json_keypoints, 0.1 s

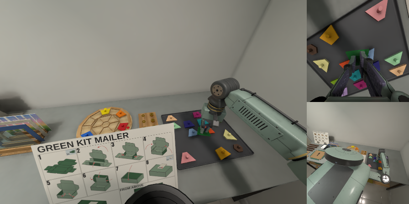R 609 -209 892, 0 -1 -100, 18 98 -1, 10. Base. Camera 241 11 1353, 76 10 -64, 12 -99 0
{"arm": {"points": [608.4, -207.8, 1012.1, 606.2, -223.9, 892.3, 611.6, -194.0, 892.0]}, "base": [0.0, 0.0, 0.000]}

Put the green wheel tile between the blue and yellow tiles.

{"arm": {"points": [612.4, -159.3, 1013.1, 609.2, -168.9, 893.1, 616.2, -150.1, 893.1]}, "base": [-0.1, 0.1, 0.000]}
